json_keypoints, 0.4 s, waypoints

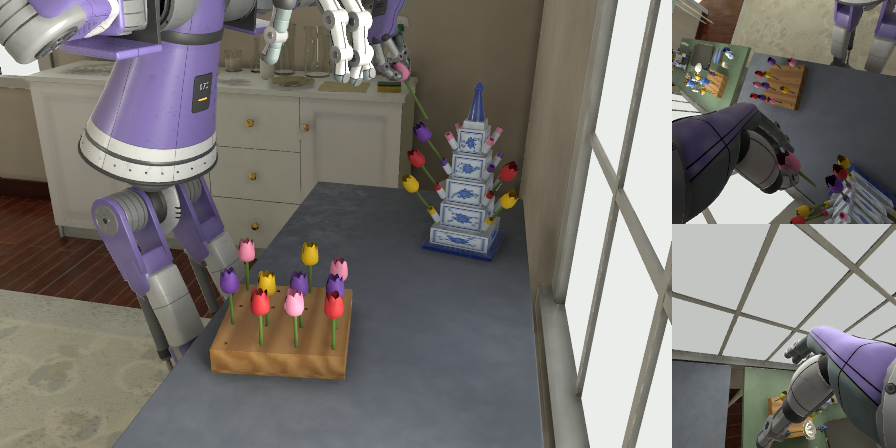R 538 -430 526, 0 0 -100, 97 -26 0, 96, tips 15 -12 123, 21 106 124, 4 106 125, -13 107 122. L 362 198 407, 35 35 -87, 13 90 42, 21, tips 16 -27 125, 24 -63 126, 7 -64 125, -10 -40 64. Base. Camera 836 -944 622, -43 81 -40, 88 47 1
{"right": {"points": [538.0, -429.6, 645.9, 482.2, -415.0, 525.8, 594.3, -444.9, 526.1], "thumb": [14.9, -12.0, 123.1], "index": [21.1, 105.6, 124.2], "middle": [3.9, 106.3, 125.3], "ring": [-12.5, 106.7, 121.6]}, "left": {"points": [319.8, 156.1, 511.3, 364.1, 216.9, 415.6, 358.9, 179.9, 398.5], "thumb": [15.6, -27.4, 124.6], "index": [24.1, -63.2, 125.6], "middle": [6.6, -63.6, 124.9], "ring": [-9.9, -40.0, 64.3]}, "base": [0.0, 0.0, 0.000]}

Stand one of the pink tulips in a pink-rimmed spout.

{"right": {"points": [538.1, -429.7, 646.2, 482.3, -415.2, 526.0, 594.4, -445.1, 526.4]}, "left": {"points": [335.5, 202.1, 477.5, 381.9, 266.7, 385.7, 378.6, 233.1, 368.3], "thumb": [15.2, -29.8, 123.6], "index": [23.5, -62.7, 124.8], "middle": [6.6, -62.8, 124.6], "ring": [-9.9, -40.0, 64.7]}, "base": [0.1, -0.1, 0.000]}
